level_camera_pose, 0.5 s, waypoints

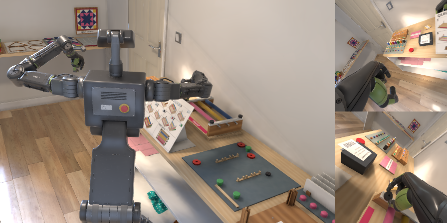R 172 928 2110, 0 100 0, -49 0 87, 7, tips 4 30 124, 24 60 125, 6 44 72, -10 41 64, -21 40 58. L -485 689 1882, 1 100 0, -26 0 -97, 16, tips 17 -26 107, 17 -69 108, 6 -44 74, -10 -40 66, -22 -39 60. Base. Camera 1857, 3 44 90, 100 -6 0
R543732777500600500451500587007t500500500i500500500m500500500r500500500l500500500 L379672721501600500474500403016t500500500i500500500m500500500r500500500l500500500 B500500500

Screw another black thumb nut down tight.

R543732777500600500451500587013t510494500i492506500r500500499 L379672720501600500474500403016r500501500l501500500
